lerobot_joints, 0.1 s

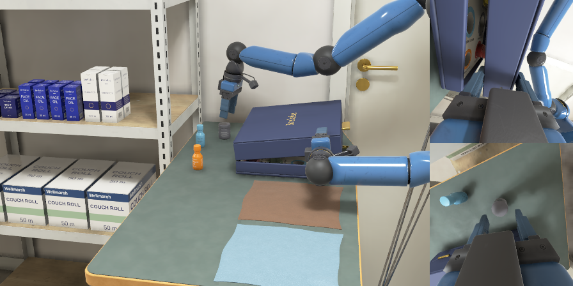R joints 11 45 53 0 -88 -1, 710 -339 101, 17 -3 -98, -18 -98 0, 60. L joints -1 -12 98 90 -89 3, 353 -12 116, 0 -100 -1, 12 -1 99, 68. Torso joints 717. Base. Camera 310 1544 661, 22 -92 -33, -97 -23 -2
{"right_j1.pos": 11.3, "right_j2.pos": 45.3, "right_j3.pos": 52.9, "right_j4.pos": 0.4, "right_j5.pos": -88.2, "right_j6.pos": -1.0, "right_grip.pos": 64, "left_j1.pos": -1.1, "left_j2.pos": -12.4, "left_j3.pos": 98.3, "left_j4.pos": 89.6, "left_j5.pos": -88.7, "left_j6.pos": 2.9, "left_grip.pos": 72, "t1.pos": 716.6, "forward.pos": 0.0, "left.pos": 0.0, "turn_left.pos": 0.0}

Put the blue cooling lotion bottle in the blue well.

{"right_j1.pos": 11.2, "right_j2.pos": 45.6, "right_j3.pos": 51.5, "right_j4.pos": 0.4, "right_j5.pos": -87.1, "right_j6.pos": -0.9, "right_grip.pos": 64, "left_j1.pos": -1.3, "left_j2.pos": -12.4, "left_j3.pos": 98.2, "left_j4.pos": 89.8, "left_j5.pos": -88.5, "left_j6.pos": 2.7, "left_grip.pos": 72, "t1.pos": 716.6, "forward.pos": -0.1, "left.pos": -0.1, "turn_left.pos": 0.0}
